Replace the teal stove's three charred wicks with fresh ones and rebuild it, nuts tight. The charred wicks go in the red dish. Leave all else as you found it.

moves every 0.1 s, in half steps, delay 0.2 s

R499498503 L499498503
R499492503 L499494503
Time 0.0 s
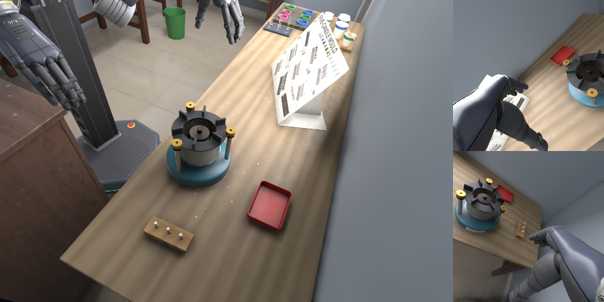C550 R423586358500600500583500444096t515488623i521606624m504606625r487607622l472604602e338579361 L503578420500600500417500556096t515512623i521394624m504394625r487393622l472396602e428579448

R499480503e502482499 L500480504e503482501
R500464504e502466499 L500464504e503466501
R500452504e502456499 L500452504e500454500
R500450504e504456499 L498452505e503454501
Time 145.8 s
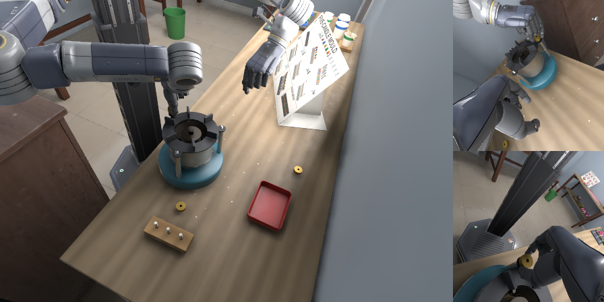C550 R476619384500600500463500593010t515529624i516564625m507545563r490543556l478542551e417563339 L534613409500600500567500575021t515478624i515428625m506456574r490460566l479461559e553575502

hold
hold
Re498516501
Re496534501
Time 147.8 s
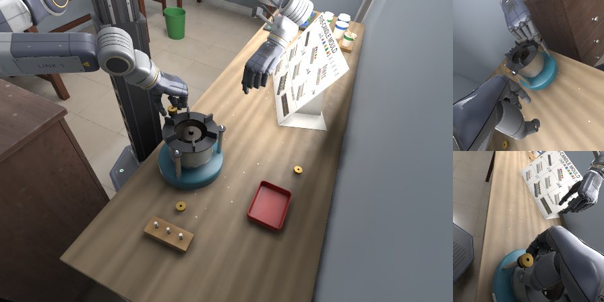C550 R475619384500600500584500554019t515523624i515571625m507543573r490540564l478540557e383563339 L533613409500600500566500575021t515478624i515428625m506456574r490460566l479461559e553575502

R498500501500574500500
R500498500499578498500l501500501
R501498502499588498500
R500498500500594500500
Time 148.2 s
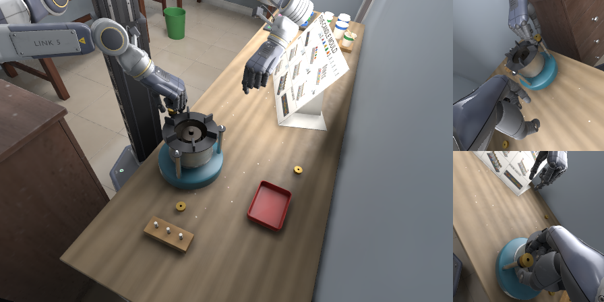C550 R475619384499600500600501502019t515523624i515571625m506543574r490540566l478540558e385561338 L534613409500600500566500575021t515478624i515428625m506456574r490460566l479461559e553575502

R502498499500588500500l500499501e620526504
R500500500498578501500
R498500501498562501500e592506515
R496500501498544501500e567480512
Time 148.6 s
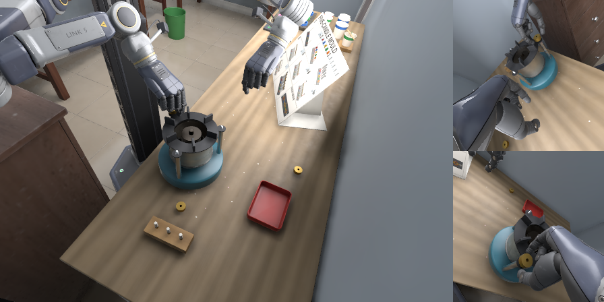C550 R475618384500600501580500440019t515523624i515571625m506543574r490540566l479539559e405569338 L534613409500600500566500575021t515478624i515428625m506456574r490460566l479461559e553575502

R497500499498524501500
R498500501
hold
hold
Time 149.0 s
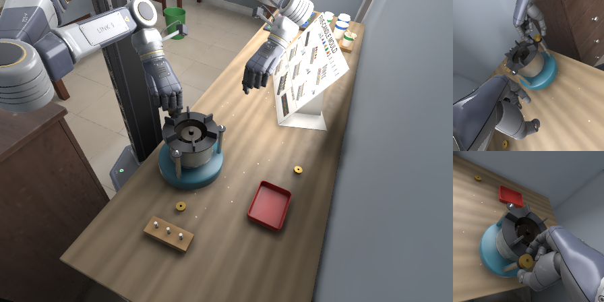C550 R476618384500600499555499417019t515523624i515571625m506543574r490540566l479539560e420568340 L534613409500600500566500575021t515478624i515428625m506456574r490460566l479461559e553575502

Rt500503500i500496500
Rt500504500i500495500
Ri500494500
Rt500503501i500494500
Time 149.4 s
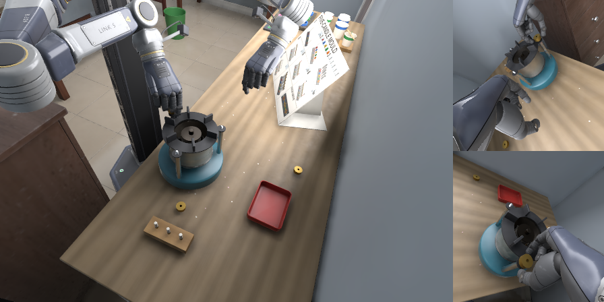C550 R476619384500600499555500416017t515524624i515569626m506543574r490540566l479539560e420568340 L534613409500600500566500575021t515478624i515428625m506456574r490460566l479461559e553575502

Rt500503501
Rt500504500i500499499
Rt500507498i501491498m500500499l500501499
Rt501514496i502483495m500500497r500500497l501500497
R496498501500498500500t502520493i504477492l501500497
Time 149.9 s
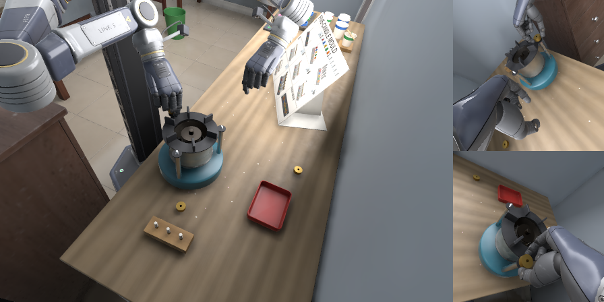C550 R476619384500600500555500416012t515528625i515566626m506543574r490540566l479539560e420568340 L534613409500600500566500575021t515478624i515428625m506456574r490460566l479461559e553575502

R496498501500484500500t502520493m500500497r500500497l501501497e481486495
R496498501500466500500t502521493i504477492m500500497r500500497l501501497
R496498501500446500500m500500497r500500497
R496498501502432499500m500500497r500500497l500500498e397476484
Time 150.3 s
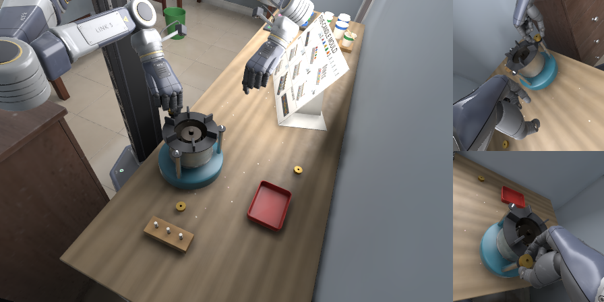C550 R476619384500600499562500421010t515529624i516564626m506544570r490540562l479540556e419566340 L534613409500600500566500575021t515478624i515428625m506456574r490460566l479461559e553575502

R496498501502422499500
R496500501500420500500t502519494i502478492m500500497r500501497l500500498
R496500501500424500500i502479493m500500497e414472506 Le501500497
R496500501502432499500t502517495i502480493l500501498
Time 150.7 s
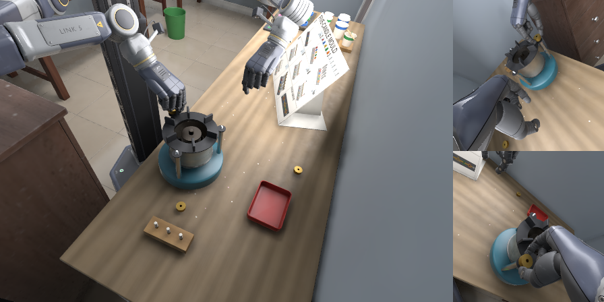C550 R476619384500600499593500463010t515529624i517564626m506544567r490540559l479540554e399562337 L534613409500600500566500575021t515478624i515428625m506456574r490460566l479461559e553575502

R496500501502436499500m500501498r500501499
R496500501500438500500t502516495i503481494l500501499
R496500500501436502500t501516495i503482494m500501499r499501499l500501499
R496500500503434501500r499501499
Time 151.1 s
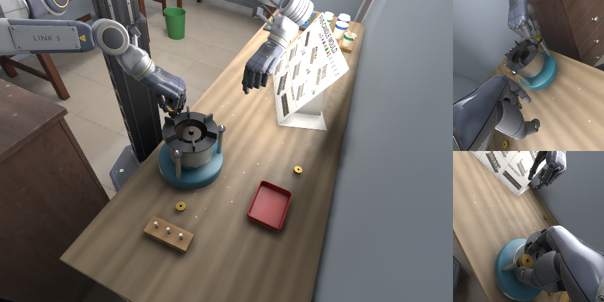C550 R476619384500600499599500514010t516529624i515564626m506544564r490541557l478541551e385555338 L534613409500600500566500575021t515478624i515428625m506456574r490460566l479461559e553575502

R496500501502430499500t500515496r500501499
R496500501500424500500
R496500500501416502500
R497500499501408502500e566540493
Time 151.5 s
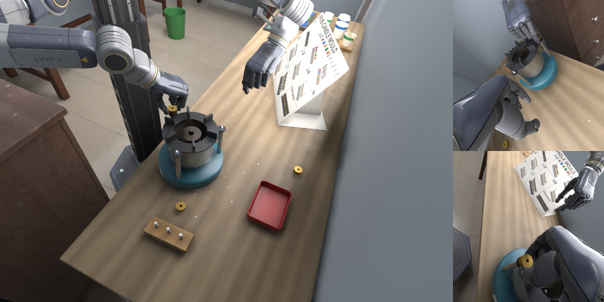C550 R476619384501600500580500560011t516529624i515564626m506545563r490542556l478542551e384558339 L534613409500600500566500575021t515478624i515428625m506456574r490460566l479461559e553575502

R498500501500400500500
R496500501500398500500e594512499
R496500500500406500500
R497500499498420501500e583494508
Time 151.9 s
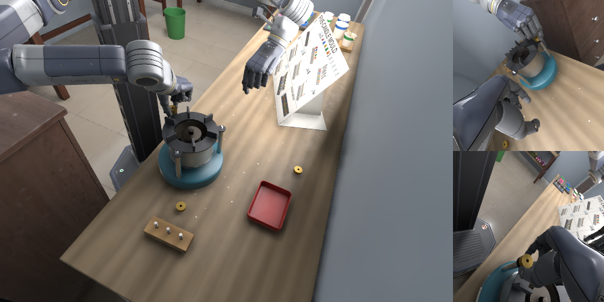C550 R476618384500600501521499598011t515529624i515564626m506545563r490542556l478542551e397567337 L534613409500600500566500575021t515478624i515428625m506456574r490460566l479461559e553575502

R498500501498438501500
R497500499499454498500
R497500499499476498500e526492505
R498500501498492501500
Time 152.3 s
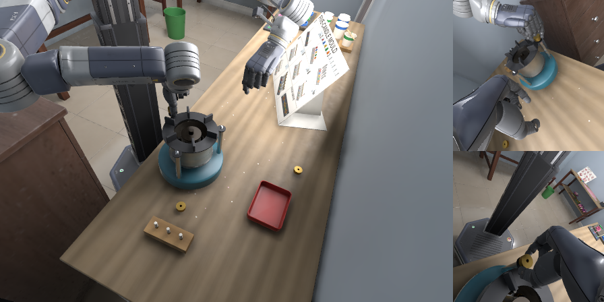C550 R476618384500600500467500594011t515529624i515564626m506545563r490542556l478542551e414567339 L534613409500600500566500575021t515478624i515428625m506456574r490460566l479461559e553575502

hold
R497500499
Rt500513497i502485496
Rt500505499i501494499
R496498501500502500500t500499500i500501500
R496498501500514500500t500498500i500502500
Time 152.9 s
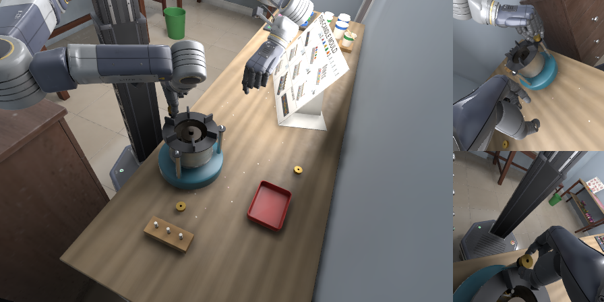C550 R476618384500600500460500592011t515528624i515565626m506545563r490542556l478542551e418566340 L534613409500600500566500575021t515478624i515428625m506456574r490460566l479461559e553575502

R496500501500530500500t500497500i500503500
R496500501499550498500t500496500i500504500e451504491
R496498501499568498500i500504500m500501503r500498503l500499501
R496498500502584499500m500500506r500498506l501498505e415502492
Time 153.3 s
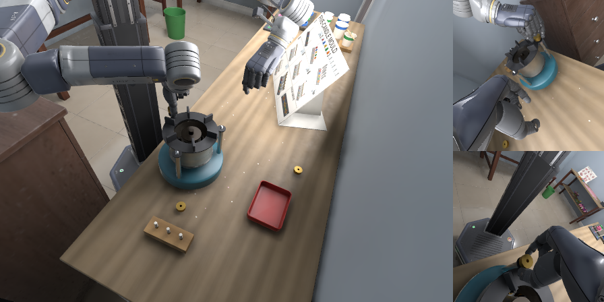C550 R476618384500600500475500597016t515525625i515568626m506545563r490542556l478542551e415567339 L534613409500600500566500575021t515478624i515428625m506456574r490460566l479461559e553575502

R498500501502594499500m500500506r500499505l500499504
R498500501499600498500m500498507r500500503l501499506e408482502
R496498501499602498500m500498504r500500502
R496496501502590499500i500499499m500499504r500500502l501499504e440454506
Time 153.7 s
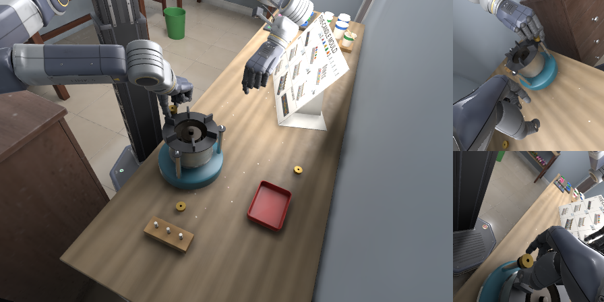C550 R476619384500600500540500592020t515523625i515571626m506545569r490541561l478540555e397567337 L534613409500600500566500575021t515478624i515428625m506456574r490460566l479461559e553575502

R499498503502574499500r500500502l500500502e468432506
R500500500500568500500r500500502l500500501e492412507
R498500501500564500500r500500502e506408510
R497498503500560500500
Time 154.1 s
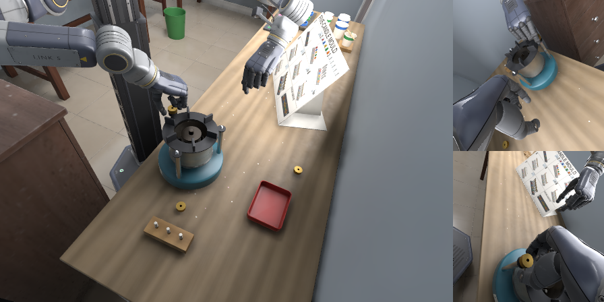C550 R475619384500600499587501550019t515523625i515571625m506543574r490541564l479539559e384556339 L533613409500600500566500575021t515478624i515428625m506456574r490460566l479461559e553575502

R498498505500558500500
R499498503502562499500
R500500500501570497500
R502498499499582498500
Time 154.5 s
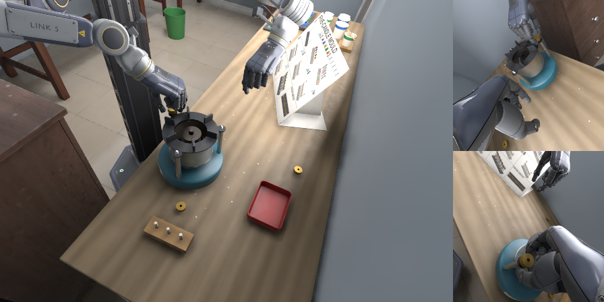C550 R475618384499600499600501507019t515523625i515571625m506543574r490540565l479539559e387542340 L534613409500600500566500575021t515478624i515428625m506456574r490460566l479461559e553575502

R502498499500592500500e607538493
R501498502500588500500
R499500503498578501500
R498500501498562501500e590520516
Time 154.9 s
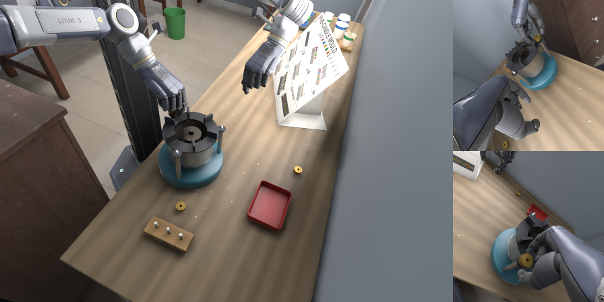C550 R475618384500600501585500448019t515523625i515571625m506543574r490540565l479539559e401551337 L533613409500600500566500575021t515478624i515428625m506456574r490460566l479461559e553575502

R497500499498546501500
R496500500499526503500
hold
hold
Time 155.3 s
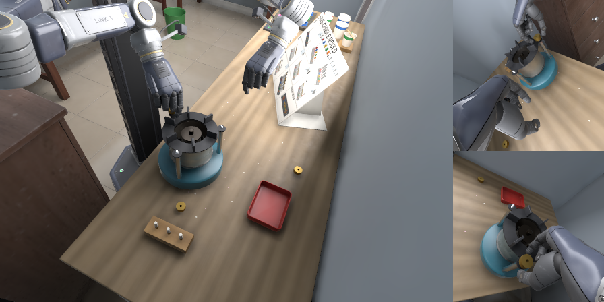C550 R476618384500600500557500418019t515523625i515571625m506543574r490540565l479539559e420556340 L534613409500600500566500575021t515478624i515428625m506456574r490460566l479461559e553575502

R498500501500500500500
Rt500504500i500498500
Rt500506500i500496500
hold
Rt500505500i500496500
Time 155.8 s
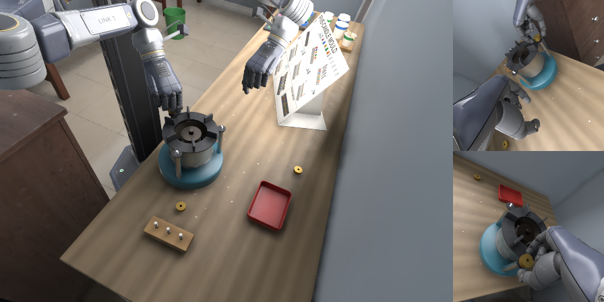C550 R476618384500600500555500417017t515525625i515570625m506543574r490540565l479539559e422556341 L534613409500600500566500575021t515478624i515428625m506456574r490460566l479461559e553575502

Rt500500499i500496500
Rt500503499i500497500
Rt501512497i501490497m500501498r500500499l500500498
Rt502520494i503483494m500500497r500500497
Rt502522493i503481493m500500497l501500497
R496498500500486500500i503481494m500500497r500500497
R497498499500468500500t501515496i501487496m500500497r500500497l501501498e457484489
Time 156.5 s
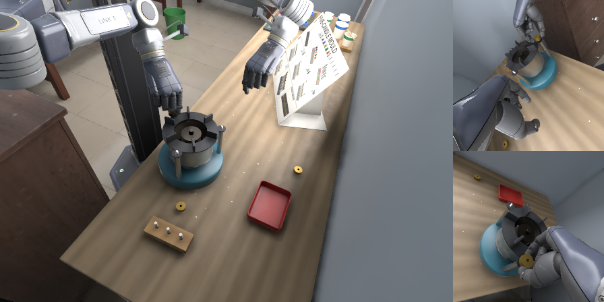C550 R476618384500600500555500417010t515529624i516566625m506544572r490540564l479539558e422556341 L534613409500600500566500575021t515478624i515428625m506456574r490460566l479461559e553575502

R498498501499448498500t500509498i500493498m500500497l500500498
R498498501499434498500i500492498m500500497r500500497l500500498e406478485
R496498501500424500500t501512497i501491498m500500497l500500498
R496498501500420500500t501514496i502488497m500500497r500501497l500501498e390472498
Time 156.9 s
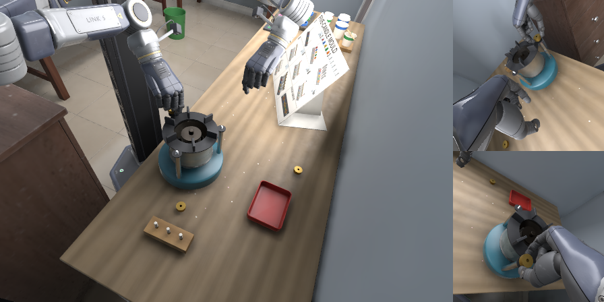C550 R476619384500600500573500431010t515529624i515566625m506543568r490540561l479540555e413554339 L534613409500600500567500575021t515478624i515428625m506456574r490460566l479461559e553575502

R498498501502424499500t500515496i502486496m500500497l500501498
R498500501502430499500t500517495i503483495m500501498r499501498
R498500501502436499500t500519494i503481494r499501499l500501499e460456513
R498498501502440499500t500520493i503480493m500501499l500501499
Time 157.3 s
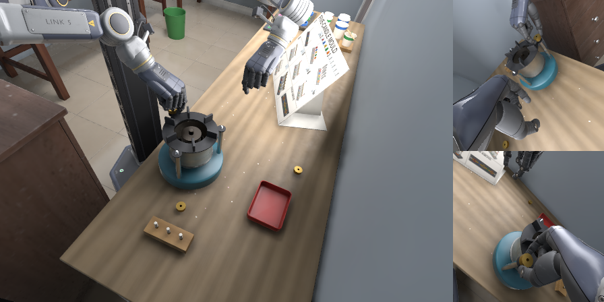C550 R475618384499600499598501482010t516530624i515566625m506544564r491541557l479540552e392548338 L534613409500600500566500575021t515478624i515428625m506456574r490460566l479461559e553575502

R498498501500444500500r500501499
R500498500499446498500r500501499e485530495
R498498501499440498500e484584487
R499498503502430499500
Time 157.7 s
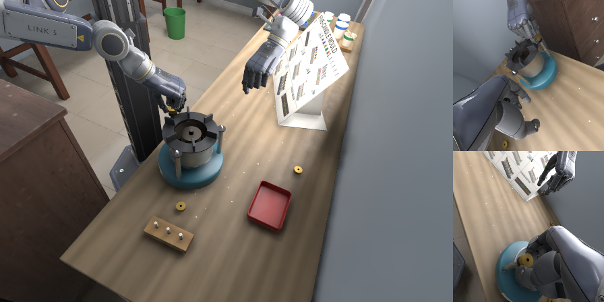C550 R475618384499600500596501527010t516531624i515566625m506545563r490542556l478542551e387540341 L534613409500600500566500575021t515478624i515428625m506456574r490460566l479461559e553575502

R499500503500420500500
R499500503500410500500
R499498503500404500500e572544493
R497498503500400500500
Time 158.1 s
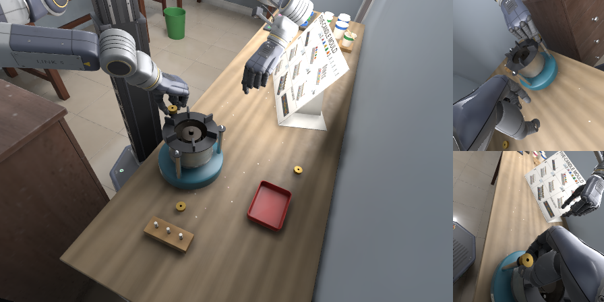C550 R475618384500600500571500571010t516531624i515566625m506545563r490543556l478542551e387558338 L533613409500600500566500575021t515478624i515428625m506456574r490460566l479461559e553575502

R497500503500400500500e595508501
R497500503500410500500
R497498503498426501500
R497498503498444501500e555484509
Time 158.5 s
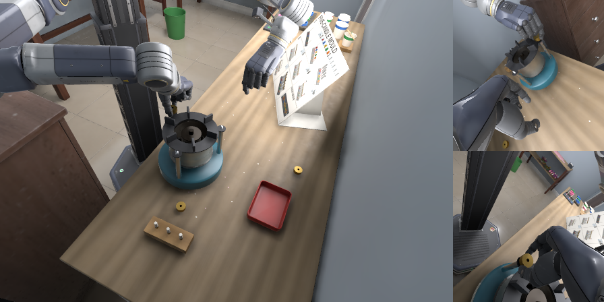C550 R476618384500600501505499600010t516530624i515566625m506545563r490543556l478542551e404564337 L534613409500600500566500575021t515478624i515428625m506456574r490460566l479461559e553575502

R497500503500462500500
R497500503500482500500
Rt499520493r500501500
R494498502497500499500
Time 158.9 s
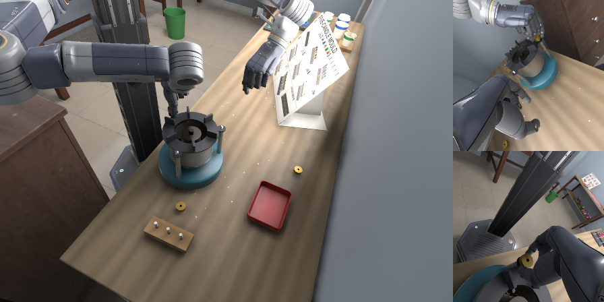C550 R476618384500600501462499593010t516530624i515565625m506545563r490543556l478542551e417563339 L534613409500600500566500575021t515478624i515428625m506456574r490460566l479461559e553575502

hold
hold
Rt500513497i502488497
R496498501500502500500t500502500i500498500
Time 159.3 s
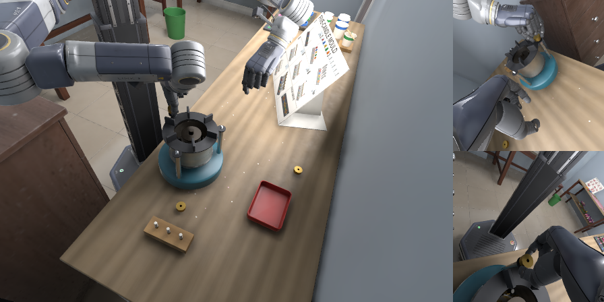C550 R476618384500600501460499592010t515530624i515565625m506545563r490543556l478542551e417563339 L534613409500600500566500575021t515478624i515428625m506456574r490460566l479461559e553575502

R498498501500516500500t500499500i500501500e490494497
R498500501498534501500t500498500i500503500
R496500501497552499500t500497500i500504500
R496500501499570498500e432498490
R497500499500586500500i500499500
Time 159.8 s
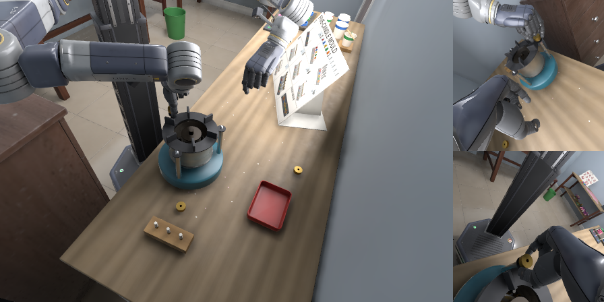C550 R476618384500600500472499596014t515527625i515567625m506545563r490543556l478542551e414562339 L534613409500600500566500575021t515478624i515428625m506456574r490460566l479461559e553576502

R497498499500596500500t500498500i500499500m500499503r500499502l500499501e411482496
R496498501499602498500i500501500m500499507r500500504l501497503
R496498501499600498500m500498507r500499504l501498505e424450508
R496500501501586497500r500497504
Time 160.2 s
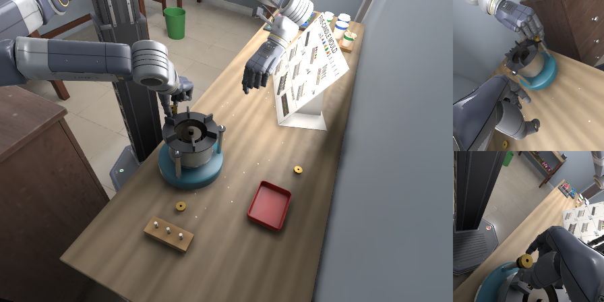C550 R476618384499600500533500595017t515524625i515568625m506544563r490543556l478541551e397560337 L534613409500600500566500575021t515478624i515428625m506456574r490460566l479461559e553575502

R498498501502570499500m500499503r500497504l500500502e475428512
R500498500500564500500m500500502r500499505l500500502e496430512
R499500503500560500500m500500502e501460508
R498500505502556499500m500501502r500500502l500500502e506484504
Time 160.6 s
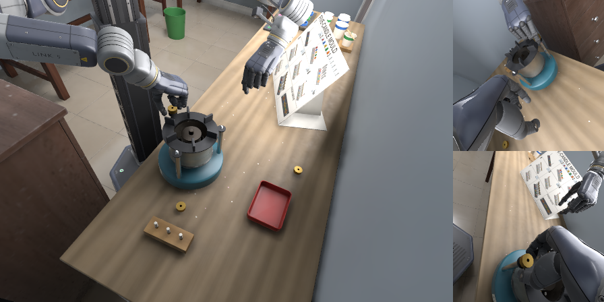C550 R475618384500600500583500555018t515523625i515571625m507542571r490540562l479539556e386547339 L533613409500600500566500575021t515478624i515428625m506456574r490460566l479461559e553575502

R498500501500556500500r500500501l500500502
R498498501500562500500
R498498501500568500500m500501501
R500498500499578498500
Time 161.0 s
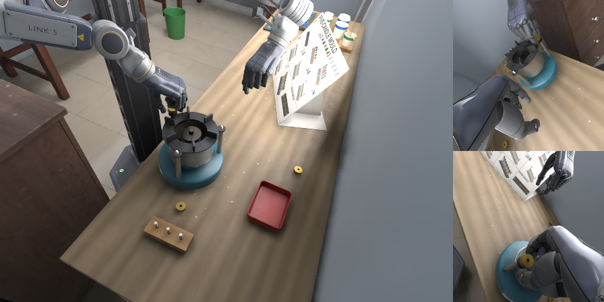C550 R475618384499600500599501515019t515523625i515571625m507543573r490540566l478539558e387541340 L534613409500600500566500575021t515478624i515428625m506456574r490460566l479461559e553575502

R502498499499590498500e597542490
R503498501500590500500
R501498502498582501500e620524511
R498500501498566501500
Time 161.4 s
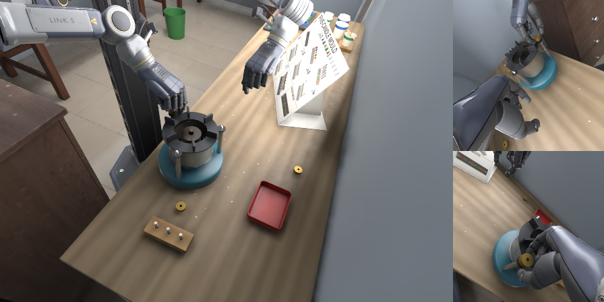C550 R475618384500600500591500458019t515523625i515571625m507544574r490540566l478539559e400550338 L533613409500600500566500575021t515478624i515428625m506456574r490460566l479461559e553575502

R496500501498548501500
R496500501499530503500
hold
R497500499500502500500
